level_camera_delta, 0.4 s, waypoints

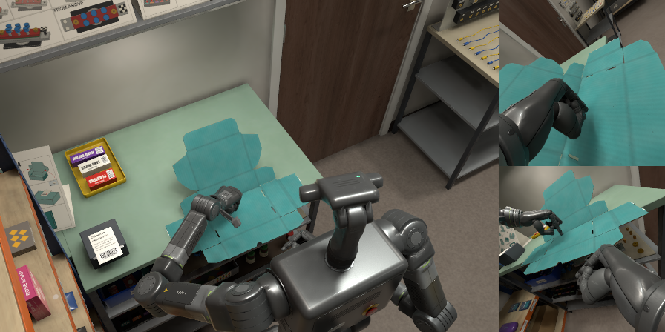R 145 1510 841, -89 40 -20, -22 0 98, 0, tips 21 44 80, 17 47 124, 6 44 74, -10 40 66, -22 39 60. L -27 1466 973, 8 98 18, -56 20 -81, 0, tips 21 -44 80, 18 -47 124, 6 -43 74, -10 -40 66, -22 -39 60. Base. Camera 2360, 1 78 62, 100 -2 0

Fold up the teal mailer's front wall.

R429560509500500500500t500500500i500501501m500500500r500500500l500500500 L498524503502518494500t501500500i500499501m500500501r500500500l500500500 B500500500
